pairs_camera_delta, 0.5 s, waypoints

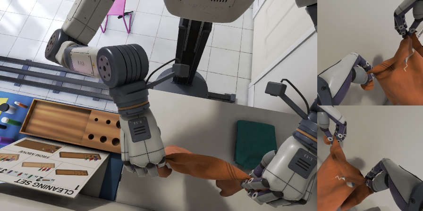R -3 127 403, 12 66 74, 21 71 -67, 0, tips 15 34 124, 22 48 125, 6 49 126, -12 47 122, -28 49 109. L 193 168 390, -23 60 77, 55 -57 61, 0, tips 16 -37 125, 22 -51 126, 6 -52 126, -12 -47 122, -27 -49 109. Base. Camera 893, -2 -30 -95

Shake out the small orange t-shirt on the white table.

R: position x=+6 y=+64 z=+32 rotation rx=-0.2 ry=+0.1 rz=+0.3 thumb thumb_x=+4 thumb_y=+35 thumb_z=-17 index index_x=-3 index_y=-20 index_z=-10 middle middle_x=-1 middle_y=-13 middle_z=-7 ring ring_x=+0 ring_y=+0 ring_z=+0 little little_x=+0 little_y=+0 little_z=+0 | L: position x=+3 y=+78 z=+45 thumb thumb_x=+4 thumb_y=-38 thumb_z=-20 index index_x=-4 index_y=+21 index_z=-10 middle middle_x=-1 middle_y=+11 middle_z=-6 ring ring_x=+0 ring_y=-1 ring_z=+0 little little_x=+0 little_y=+0 little_z=+0 | base forward=+0 left=+0 turn_left=+0.0
